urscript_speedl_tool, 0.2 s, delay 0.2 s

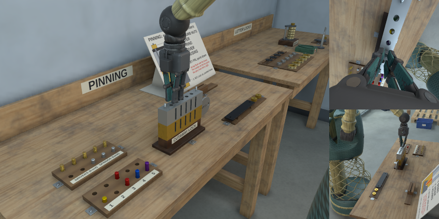R 29 383 834, 1 100 0, 76 -1 -65, 11. Camera 564, 0 46 89, 100 1 0

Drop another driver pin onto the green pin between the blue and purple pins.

speedl(in_tool([0.002, -0.001, 0.016, 0.00, 0.00, 0.00]), a=5)
rq_move(237)
